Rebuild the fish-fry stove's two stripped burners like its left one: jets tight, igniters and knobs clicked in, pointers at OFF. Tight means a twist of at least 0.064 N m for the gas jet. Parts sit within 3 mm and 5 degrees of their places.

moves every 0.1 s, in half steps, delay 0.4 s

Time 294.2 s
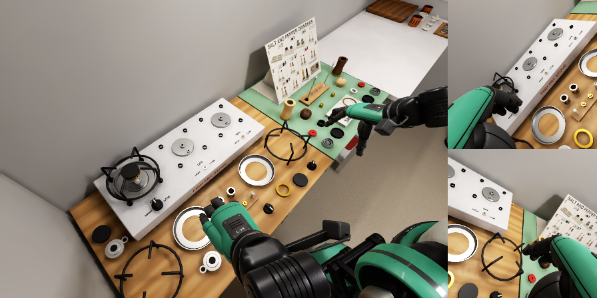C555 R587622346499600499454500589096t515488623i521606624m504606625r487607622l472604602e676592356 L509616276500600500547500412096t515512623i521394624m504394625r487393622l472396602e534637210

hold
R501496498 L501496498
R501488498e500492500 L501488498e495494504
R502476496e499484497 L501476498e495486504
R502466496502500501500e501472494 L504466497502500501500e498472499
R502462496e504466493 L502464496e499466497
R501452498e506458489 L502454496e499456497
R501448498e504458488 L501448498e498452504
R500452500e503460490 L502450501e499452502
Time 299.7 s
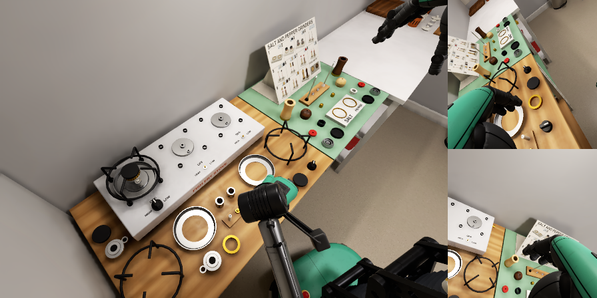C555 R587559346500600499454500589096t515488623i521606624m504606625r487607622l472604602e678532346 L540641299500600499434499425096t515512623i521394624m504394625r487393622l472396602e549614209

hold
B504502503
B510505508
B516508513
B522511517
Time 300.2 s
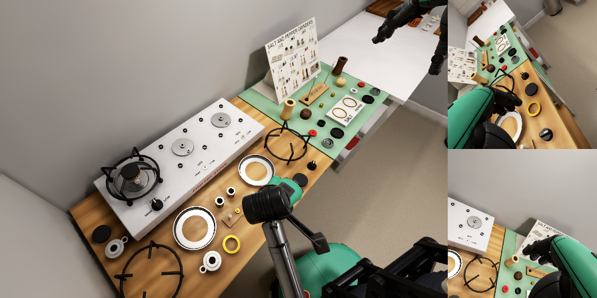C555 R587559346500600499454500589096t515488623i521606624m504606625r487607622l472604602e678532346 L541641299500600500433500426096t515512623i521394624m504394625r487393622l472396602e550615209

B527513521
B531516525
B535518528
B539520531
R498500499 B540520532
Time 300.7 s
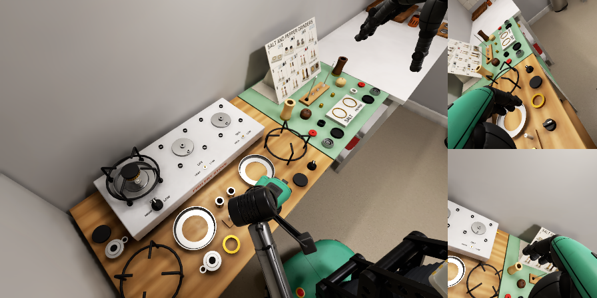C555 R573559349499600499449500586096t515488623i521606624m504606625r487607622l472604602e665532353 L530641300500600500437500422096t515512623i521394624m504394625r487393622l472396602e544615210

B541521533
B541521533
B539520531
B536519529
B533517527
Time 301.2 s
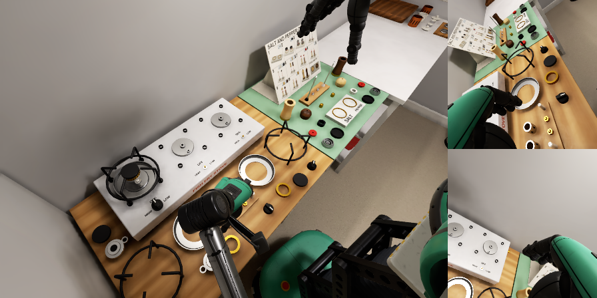C555 R547559352500600499440500580096t515488623i521606624m504606625r487607622l472604602e641532364 L509641298500600500446500416096t515512623i521394624m504394625r487393622l472396602e534615210

B530515524
B525512519
B519509515
B512506510
B506503505
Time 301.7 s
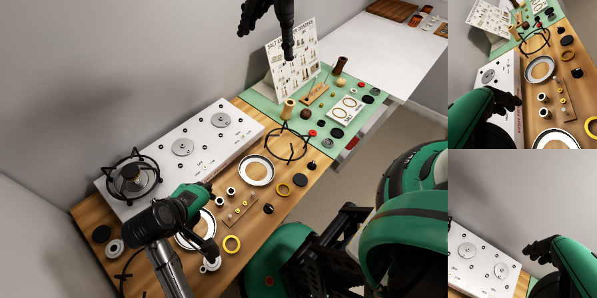C555 R517559352500600499431501573096t515488623i521606624m504606625r487607622l472604602e605532376 L485641294500600500456500410096t515512623i521394624m504394625r487393622l472396602e519615209

hold
hold
hold
hold
hold
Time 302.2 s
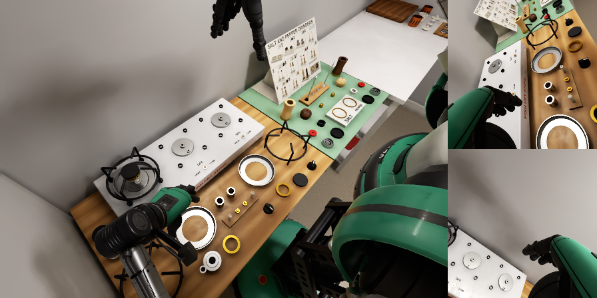C555 R508559351500600499429501570096t515488623i521606624m504606625r487607622l472604602e596532379 L479641292500600500459500409096t515512623i521394624m504394625r487393622l472396602e516615209

hold
hold
hold
hold
Rr500497501
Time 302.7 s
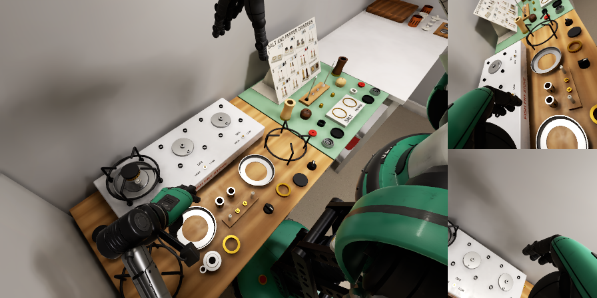C555 R508559351500600499429501570096t515488623i521606624m504606625r487607622l472604602e596532379 L479641293500600500459500409096t515512623i521394624m504394625r487393622l472396602e516615209

Ri501500500m501500500r500476499l501488505
Ri502500500m502500500r501442481l505457504
Rr502439455l507437481
Ri502500500r503460449l506449455
Rl502476457
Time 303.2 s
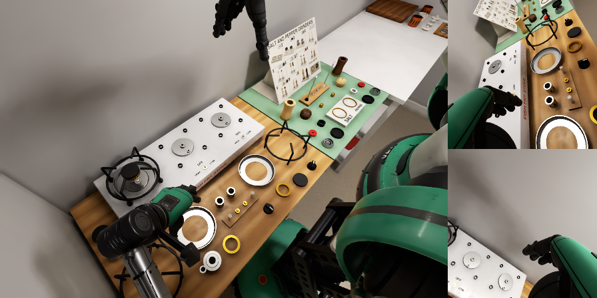C555 R509559351500600499429500570096t515488623i521606624m504606625r487605622l472604602e596532379 L479641292500600500459500409096t515512623i521394624m504394625r487393622l472396602e516615209

Rr501499487l500498476
Rl501500494
Rt500503501i500493501m500496500r500500496l501500496
Rt500509501i500488501m500491500
Rt500511501i500486501m500488500
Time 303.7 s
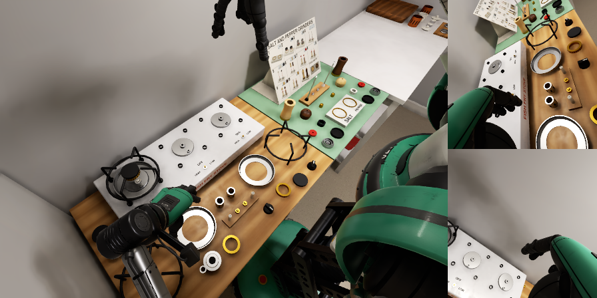C555 R509559351500600499429500570096t515488623i524605624m506606625r490540570l478539564e596532379 L479641292500600500459500409096t515512623i521394624m504394625r487393622l472396602e516615209

Rt500511500i500488500m500488500
Rt500511500i500489500m500488500
Rt500513500i500489500m500488500
Rt500514500i500489500m501488500
Rt500512500i500488500m501488500
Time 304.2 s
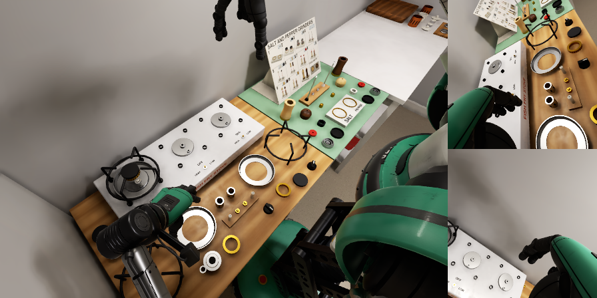C555 R509559351500600499429500570079t515499624i524590626m506595625r490540566l479539560e596532379 L479641292500600500459500409096t515512623i521394624m504394625r487393622l472396602e516615209

Rt500511500i500488500m500488500
Rt500510500i500487500m500488500
Rt500509500i500488500m500488500
Rt500510500i500494500m500489500
Rt500510500i500496500m500494500
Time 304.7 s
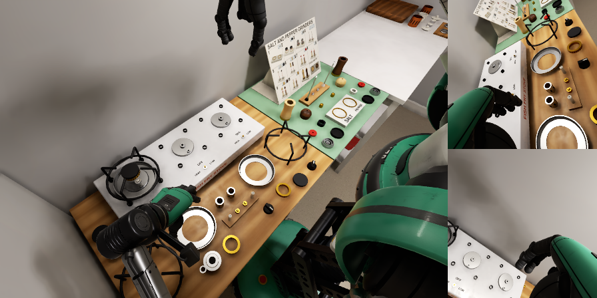C555 R509559351500600499429500570043t515517624i524573626m507576625r490540566l479539560e596532379 L479641292500600500459500409096t515512623i521394624m504394625r487393622l472396602e516615209

Rt500501500i500497500m500499500
Rt501511497i499492498m500493498r500501498l500501498
Rt500502500i500499500m500498500r500501500l500501500
Rt500508498i499497498m500496498r500500499l500500499
Rt499496502i500504501m500502501r500500501l500500501
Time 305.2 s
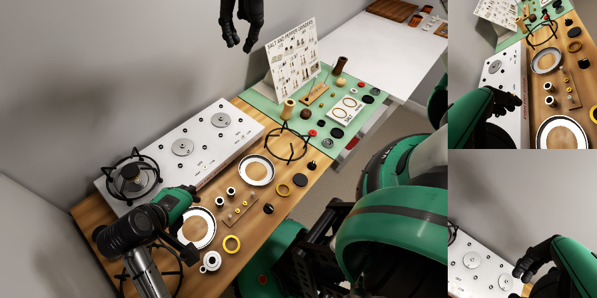C555 R509559351500600499429500570018t515530624i524562626m506563625r490540566l479539560e596532379 L479641292500600500459500409096t515512623i521394624m504394625r487393622l472396602e516615209

Rt500499501
Rt500498501
hold
hold
R500500500
R499506497496500500500
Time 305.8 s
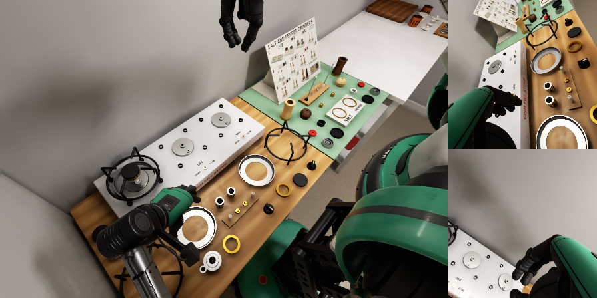C555 R509559351500600499429500570013t515532624i523560625m506560625r490540566l479539559e596532379 L479641292500600500459500409096t515512623i521394624m504394625r487393622l472396602e516615209

R496516491487502503500
R491528482475504505500
R487540473461506507500e501528523
R485548463447508506500e505538530
R487550455436514507500e505550534
R489550447423520505500e509560539
R491544439410528501500e513568540
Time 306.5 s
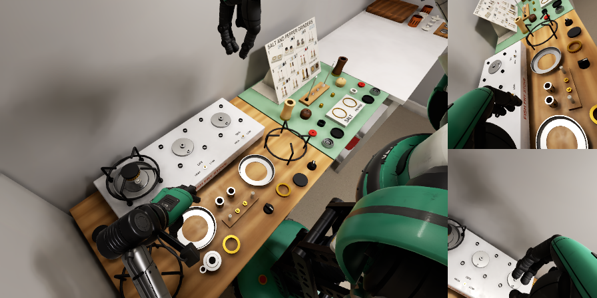C555 R508563349498599489430506571013t515533624i523561626m506561625r490540566l479539560e596535381 L479641292500600500459500409096t515512623i521394624m504394625r487393622l472396602e516615209

R493536440399536495500e516584542
R494524445387542487500e522594541
R496512460379548478500e533594537
R495502479372554465500
R494502503366558454500
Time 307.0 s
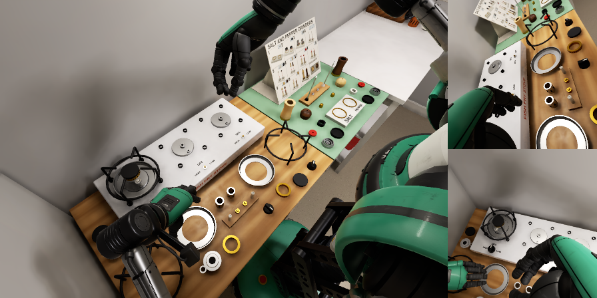C555 R503576331484566427442554562013t515533624i523561626m506561625r490540566l479539560e599553392 L479641292500600500459500409096t515512623i521394624m504394625r487393622l472396602e516615209

R492504529362560445500
R491518556359560438500
R495540579357558433500
R503566594356556430500
R511592600359556429500
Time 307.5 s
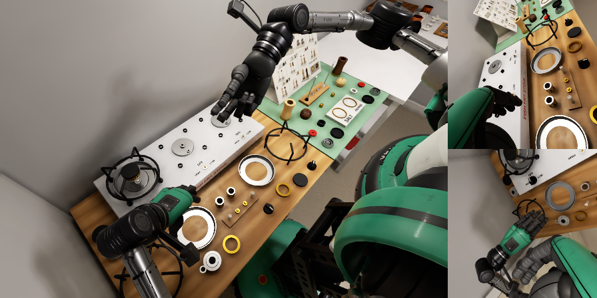C555 R500575325444475421482597483013t515533624i523561626m506561625r490540566l479539560e609580400 L479641293500600500459500409096t515512623i521394624m504394625r487393622l472396602e515616209

R524618598360556430500
R540638588366556433500
R557648577375556438500e582550472
R571652559384556442500e578532475
R583646540395556446500
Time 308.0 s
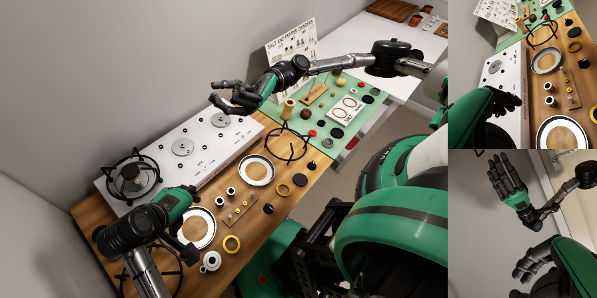C555 R499592352403480511486513402013t515533624i523561626m506561625r490540566l479539560e630601398 L479641293500600500459500409096t515512623i521394624m504394625r487393622l472396602e515616209

R591642524407554450500
R592626514417552455500e557512477
R589608503431550460500e547504484
R581588495446544465500
R572570492457536469500
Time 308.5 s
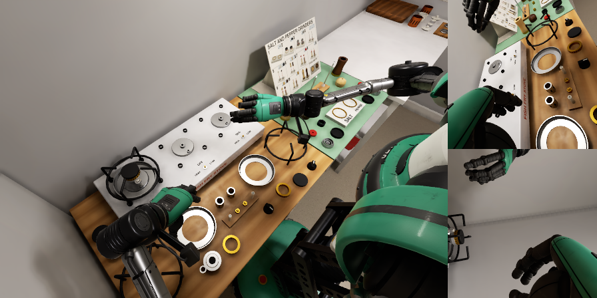C555 R519635369430562534430446454013t515533624i523561626m506561625r490540566l479539560e650611391 L479641293500600500459500409096t515512623i521394624m504394625r487393622l472396602e516615209

R558550492469528477500
R539532493479518485500
R520518497489510490500
R507506499
hold
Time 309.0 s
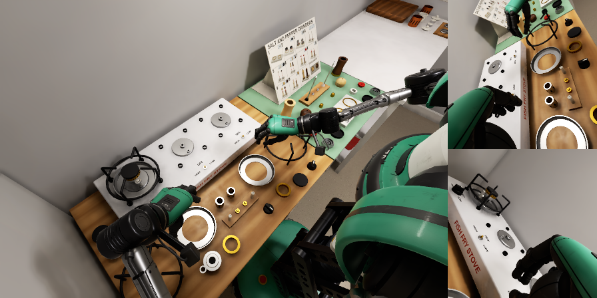C555 R542661368465593512408463515013t515533624i523561626m506561625r490540566l479539560e661611387 L479641292500600500459500409096t515512623i521394624m504394625r487393622l472396602e516615209

hold
R512524490503500513500
R526548480506502523500
R534562473508502529500
R531564471507500531500
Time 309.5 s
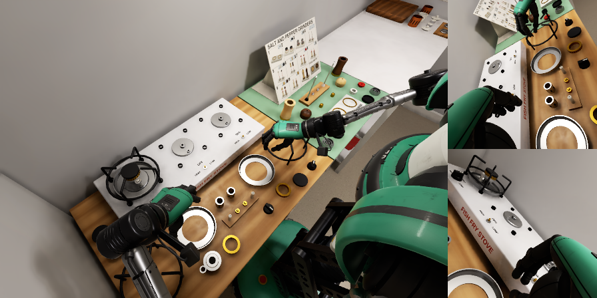C555 R546664367471595507408470524013t515533624i523561626m506561625r490540566l479539560e661611387 L479641293500600500459500409096t515512623i521394624m504394625r487393622l472396602e516615209

R530566473507500526500e546546411
R525566477505500521500e534542412
R519558485504500513500
R509532491
R501508498501500503500
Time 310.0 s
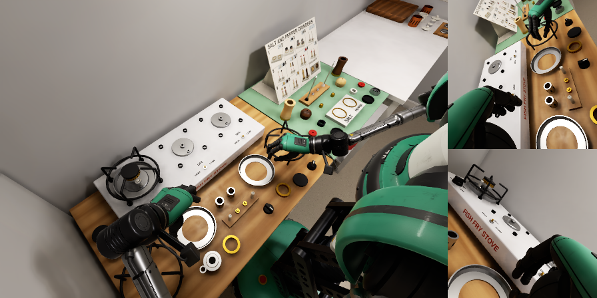C555 R552676362453587512415452522013t515533624i523561626m506561625r490540566l479539560e671618375 L480641292500600500459500409096t515512623i521394624m504394625r487393622l472396602e516615209

hold
hold
R504516502
R507532504502500501500
R507538504
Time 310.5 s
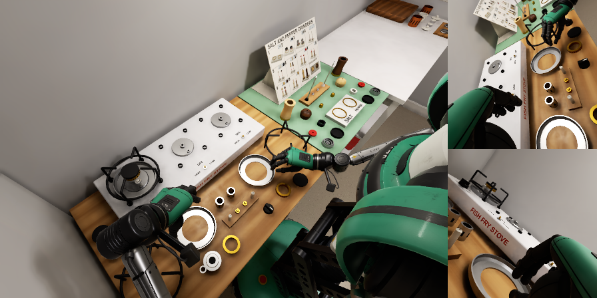C555 R556687358444582514421443520013t515533624i523561626m506561625r490540566l479539560e676624362 L479641292500600500459500409096t515512623i521394624m504394625r487393622l472396602e516615209

R503538504
R501534503
R500524500
R500512500
hold
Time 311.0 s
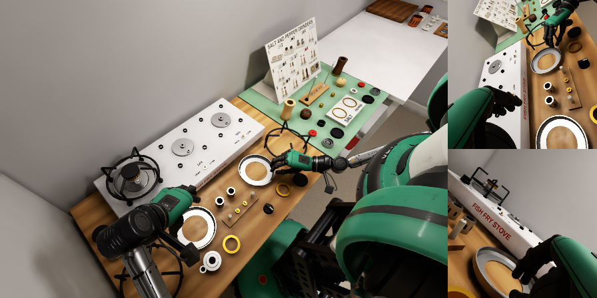C555 R557694359444582515421442519013t515533624i523561626m506561625r490540566l479539560e674627361 L479641292500600500459500409096t515512623i521394624m504394625r487393622l472396602e516615209

Rt500498501
Rt500497501
Rt500497501i500496500m500497500
R498504499501502498500t500498501i500494500m500495500
R498506499i500494500m500494500
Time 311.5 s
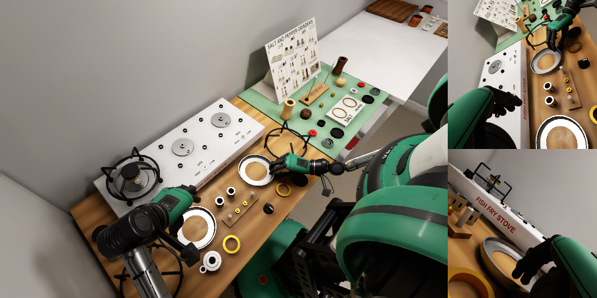C555 R557698359444582515421442520011t515535624i523561626m506561625r490540566l479539560e672628360 L480641292500600500459500409096t515512623i521394624m504394625r487393622l472396602e516615209

Ri500493500m500494500
R498506499i500494500m500494500
Rt500502499i500497498m500498498
Rt501511496i498493496m499495496r500500498l500500498
Rt502519492i497490494m499492494r500500497
R500500500t503520492i497489495m499490495l501500497
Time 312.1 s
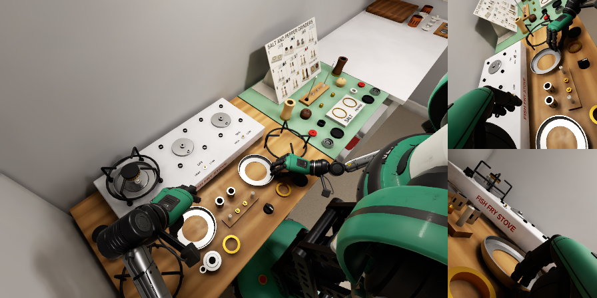C555 R557699359445582516421442520003t515537624i524554627m507555626r490540566l479539560e672628360 L480641292500600500459500409096t515512623i521394624m504394625r487393622l472396602e516615209

R500480500r500500497
R500454500t503517493m499490495r500500497l501501498
R500428500l500500498
R499412502i498488495r500500497l500500498
R491404513
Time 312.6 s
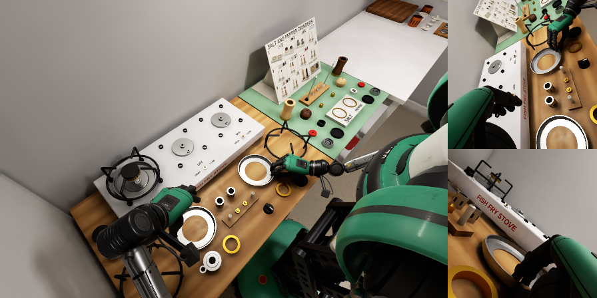C555 R557699359445582515420443520000t515541622i523553625m507554625r490540563l479540557e673628360 L479641292500600500459500409096t515512623i521394624m504394625r487393622l472396602e516615209

R478406529r500500497l500501498
R462424552e480474560
R448448570
R442472582m498488493r499501498l500501498
R440484586
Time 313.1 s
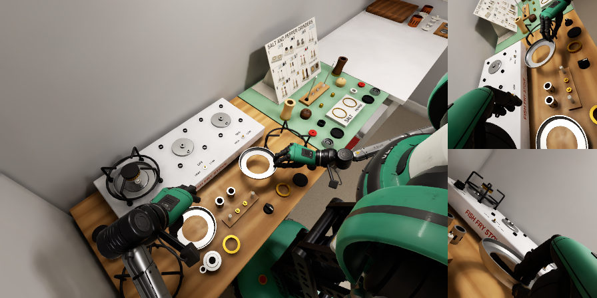C555 R556680360445582516420443520000t515541622i524553625m507554625r491540560l479540555e678622363 L480641292500600500459500409096t515512623i521394624m504394625r487393622l472396602e516615209

R438490585
R438492585r500502499
R439492588
R439492588
R439496588
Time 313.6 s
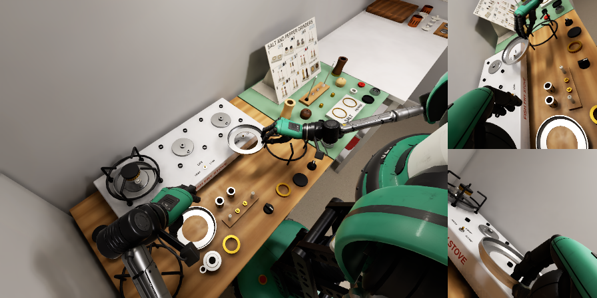C555 R541668382445582516421443520000t515540622i524553625m505554625r490541557l478542552e666619379 L479641293500600500459500409096t515512623i521394624m504394625r487393622l472396602e516615209

R442504582
R455516565502498501500
R469524543
R485518521
hold
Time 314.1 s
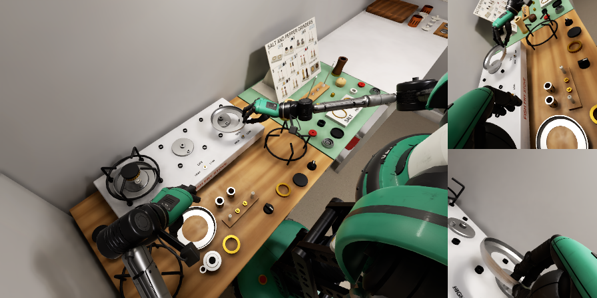C555 R526667403445582516421442521000t515540622i524553625m504554625r490543556l478542551e652617386 L479641293500600500459500409096t515512623i521394624m504394625r487393622l472396602e516615209

hold
hold
R496502500497500489500
R495506502494500477500
R500510509496500478500e467428546
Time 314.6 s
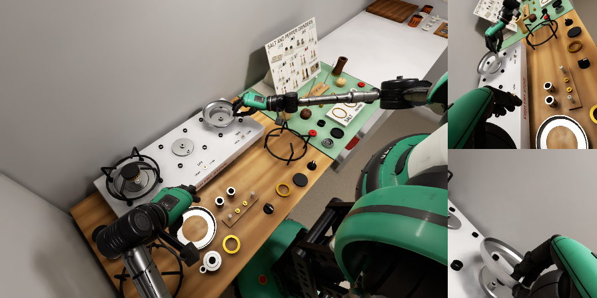C555 R518671414444582515421442520000t515540622i524553625m504554625r490543556l478542551e642619387 L479641293500600500459500409096t515512623i521394624m504394625r487393622l472396602e516615209

R503516506497500487500e479460523
R505514503498500495500i496488494e490488506
R508510497e501504498
hold
R503500499
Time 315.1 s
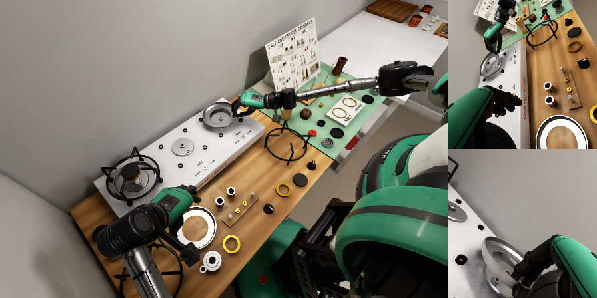C555 R518673414455589512414454521000t515540622i524553625m504554625r490543556l478542551e636606396 L479641293500600500459500409096t515512623i521394624m504394625r487393622l472396602e516615209

hold
hold
R498488499
R496480498
R495494497
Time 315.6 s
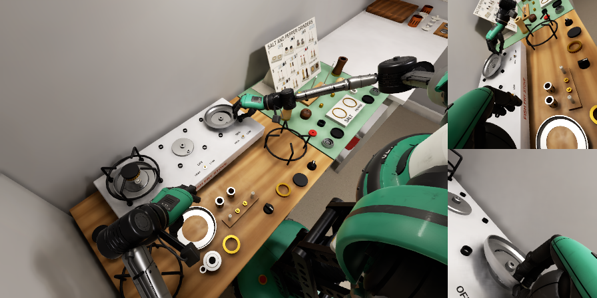C555 R519675414457589512413455522000t514541622i522553625m504553625r490543556l478542551e636607396 L479641293500600500459500409096t515512623i521394624m504394625r487393622l472396602e516615209

R496514495
R500518496
R505512498
Rt502516493i499488495
R503500499
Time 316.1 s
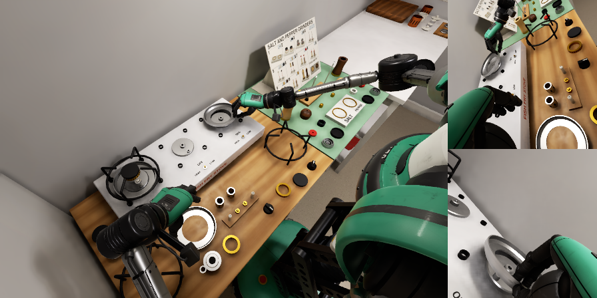C555 R518674414457589512413455522000t514541622i522553625m504553625r490543556l478542551e635607396 L479641293500600500459500409096t515512623i521394624m504394625r487393622l472396602e516615209

hold
hold
hold
hold
R500508496502500510500
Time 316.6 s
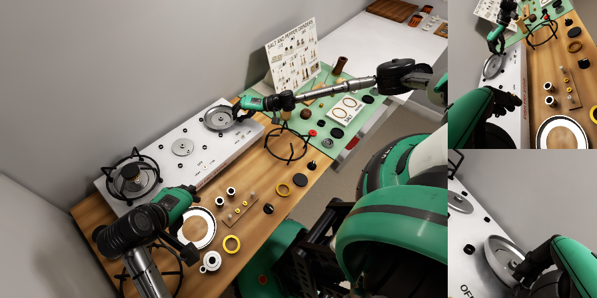C555 R519676413457589512413455522000t514540622i523553625m504553625r490543556l478542551e636608395 L479641293500600500459500409096t515512623i521394624m504394625r487393622l472396602e516615209

R503518495504498518500
R503522495505498521500
R507522499506502519500
R510520503
hold
R499500502501500503500
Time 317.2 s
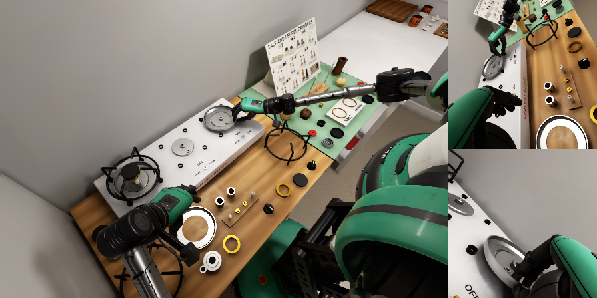C555 R519678413451586513416450520000t514540622i523553625m504553624r490543556l478542551e638616390 L479641293500600500459500409096t515512623i521394624m504394625r487393622l472396602e516615209

hold
hold
R501498498500500500500t501513495i498491496m501492495
Rt500504499i499497499m501497499
Rt500499500i500501500m500501500
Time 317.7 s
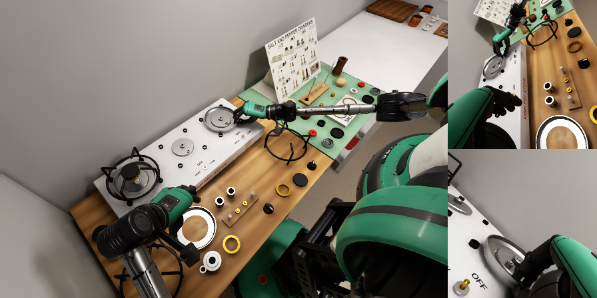C555 R520682413445582515420443519000t514540622i523552625m504553624r490543556l478542551e640626380 L479641292500600500459500409096t515512623i521394624m504394625r487393622l472396602e516615209

Rt500499500i500501500m499501500
Rt500498500i500502500m499502500
Rt500498500i500502500m499502500
R500496500t500497500
R500480500m500501499
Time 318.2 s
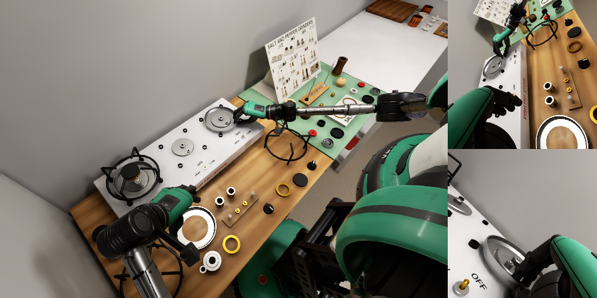C555 R520682413445582515420443520000t514539623i523554625m505554625r490543556l478542551e640626380 L479641293500600500459500409096t515512623i521394624m504394625r487393622l472396602e516615209

R499462502i500501500m500501500
R499454502t501499501i500504500m501503500r500498503l500498504
R500458500t501499501r500498506l500499503
R500474500t501498501m502503500r500499505l501497504
R502490501r500500503l501499504
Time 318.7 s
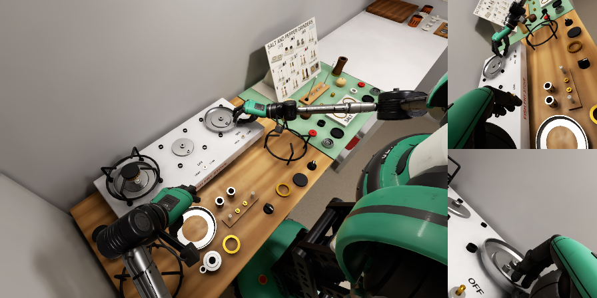C555 R520679413445582516421442519006t514536623i523556625m504557625r490543556l478542551e641625381 L479641292500600500459500409096t515512623i521394624m504394625r487393622l472396602e516615209

Rt500499501r500500502l501499504
Rt500499501r500500502
Ri500501500r500500502
Rt500495501i500507502m500497498r500500502
Rt500482502i499522503m499487486r500500502
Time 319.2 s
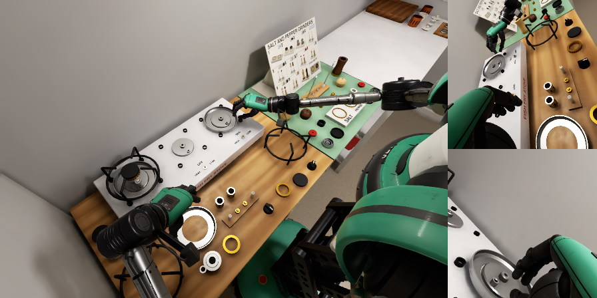C555 R520672413444582516421442519012t515533624i523560625m506560625r490541562l479539557e643619387 L479641292500600500459500409096t515512623i521394624m504394625r487393622l472396602e516615209

Rt500466501i497535501m499481466
Rt500462499i493537497m500486456r500500502l500500501
Rt500470496i493525495m501496465
hold
hold
Rm500501498
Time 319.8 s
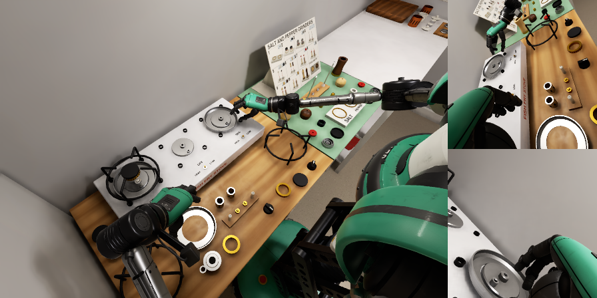C555 R520672413444582515421442519032t515517627i522580628m505547610r490541565l479539559e643619387 L479641292500600500459500409096t515512623i521394624m504394625r487393622l472396602e516615209

hold
hold
hold
hold
hold
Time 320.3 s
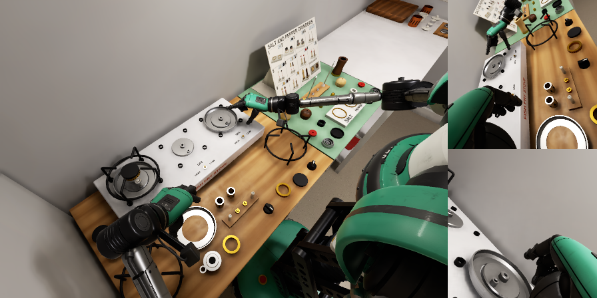C555 R520672413444582515421442519070t515487623i515601625m506544574r490541566l479539560e643619387 L479641292500600500459500409096t515512623i521394624m504394625r487393622l472396602e516615209

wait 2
R499502475498500495500t500510502i499497500
R501504446497500489500t501516502i500491500
R504506423497500485500t501517501i500490500
R505508408496500482500t500512500e490470524
R506510402495498479500t500511500i500493499
R506510402495498479500t500513500i500489500
R504510401495498479500t500514500i500488500
R504510401496498478500t500511500i500488500
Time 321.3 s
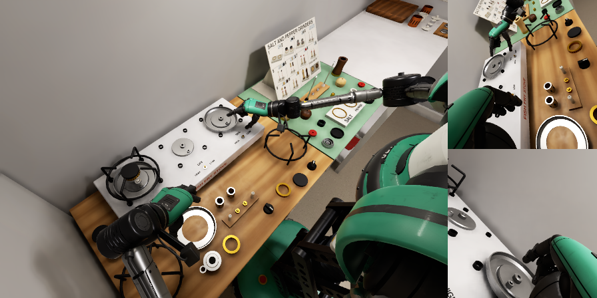C555 R520673401451586514416449521049t516503624i515591626m506544574r490541566l479539560e642614391 L479641293500600500459500409096t515512623i521394624m504394625r487393622l472396602e516615209

R502508400496498478500t500509500i500488500
R502508400495500479500t500499500i500497500
R504510401495500479500t501508498i501490498m500500498r500500498l500500499e453516487
R505510399495498479500t500501500i500496500m500500501r500499500l501500500e448516482
R504508401495498479500t500503500m500500501e446520474
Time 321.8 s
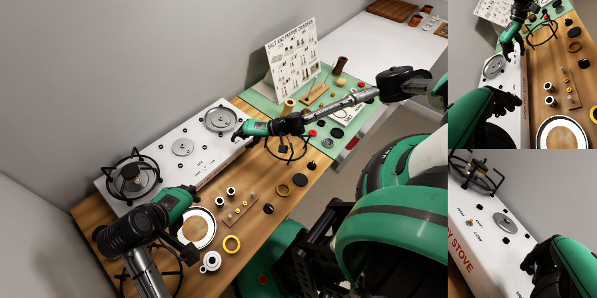C555 R521675374468594509408467522025t515520624i515576626m506544574r490541566l479539560e634614391 L479641293500600500459500409096t515512623i521394624m504394625r487393622l472396602e516615209

R504508401495498479500t500501500i500499500m500500501e444524469
R503514403495500479500t500513497i501488497m500500498r500501498l500501498e443526462
R503520407496500482500t500501500i500497500m501500500r500501500l499500500e446526456
R502526427497500487500t500507498i500492498m500500499r500501498l500500499
R501532454498500490500t500494502i499507502m500500501r500500501l500500501
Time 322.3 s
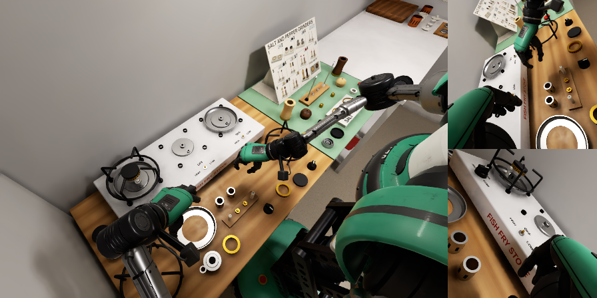C555 R523678346486599504404486523017t515525624i516568626m506544574r490540566l479539559e621619385 L479641293500600500459500409096t515512623i521394624m504394625r487393622l472396602e516615209

R500520478
Rm500500501l500500501
hold
hold
R501518503500502500500
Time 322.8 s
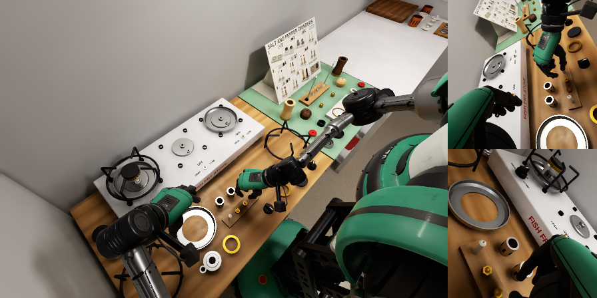C555 R523685326499600501403499523009t516530623i516563625m506544573r490541565l479539559e611625376 L479641292500600500459500409096t515512623i521394624m504394625r487393622l472396602e516615209

R501534503498504499500
R499540502500504500500
R499538502
R502532501499502502500
R500524500
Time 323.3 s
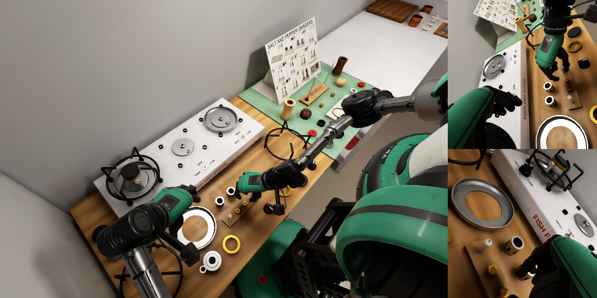C555 R524688326500600500403500524015t515526625i515568626m506544574r490540566l479539560e612626375 L479641292500600500459500409096t515512623i521394624m504394625r487393622l472396602e516615209

R500514500500500500500
hold
hold
Rt500504500i500496500
R501504503t500506500i500494500
